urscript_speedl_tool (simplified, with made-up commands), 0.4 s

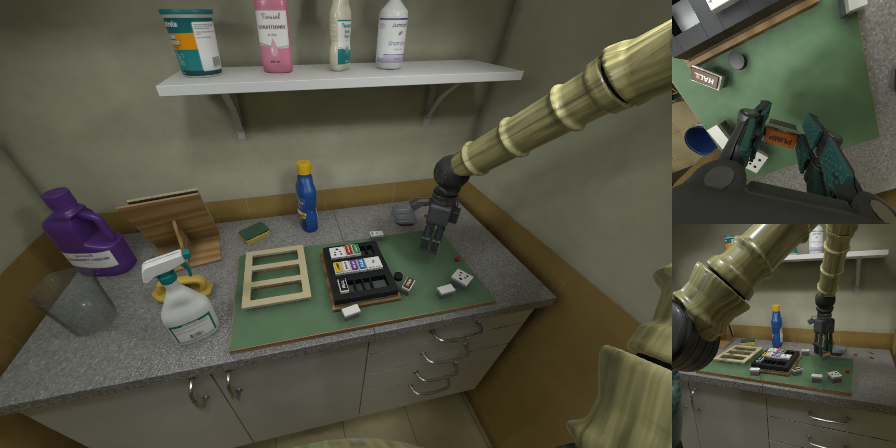R 287 544 615, -2 100 -1, 47 1 88, 44. Base. Head -15 38. Camera 659, 0 61 79, 100 0 0

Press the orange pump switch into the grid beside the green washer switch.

speedl(in_tool([0.115, -0.053, -0.031, -0.01, -0.01, 1.83]), a=5)
rq_move(178)
set_base([0.000, 0.000, 0.000])
set_head([0.00, 0.00])
